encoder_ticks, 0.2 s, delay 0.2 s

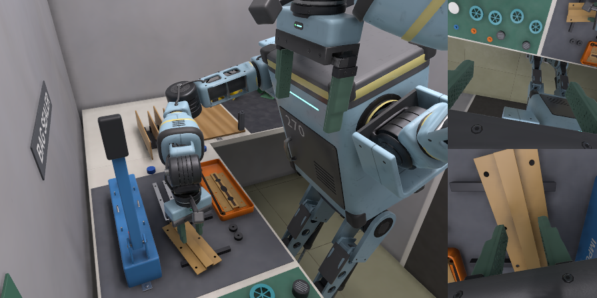R joints 98 7 -95 85 80 -84 -24, 453 30 889, -1 -1 -100, 97 23 -1, 38. L joints 170 52 -105 101 134 -115 54, 334 289 1344, 0 0 -100, 0 -100 0, 110. Torso joints 466. Base. Camera 592 634 1529, -31 -79 -53, -93 37 -1
3162,2126,970,3018,2957,1097,1774,38,3980,2635,854,3191,3577,735,2666,110,466,0,0,2048

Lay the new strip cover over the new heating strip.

3142,2126,959,3011,2939,1112,1771,38,3980,2634,854,3191,3577,735,2665,110,466,0,0,2048
